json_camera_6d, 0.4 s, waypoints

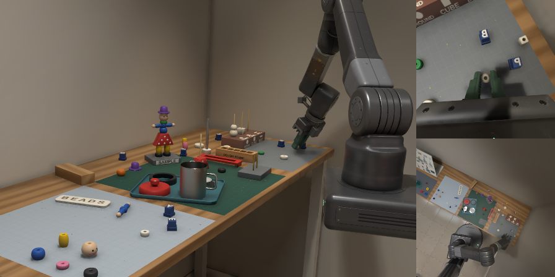R 329 24 1850, -34 74 58, 79 -11 61, 16. Base. Camera 458, 4 -97 -23
{"arm": {"position": [0.329, 0.024, 1.850], "rotation": [-0.514, -0.661, 0.546, 0.787, -0.111, 0.607], "gripper": 0.016}, "base": [0.000, 0.000, 0.000]}

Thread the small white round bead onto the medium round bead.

{"arm": {"position": [0.312, -0.061, 1.834], "rotation": [-0.546, -0.657, 0.520, 0.756, -0.119, 0.643], "gripper": 0.014}, "base": [0.000, 0.000, 0.000]}
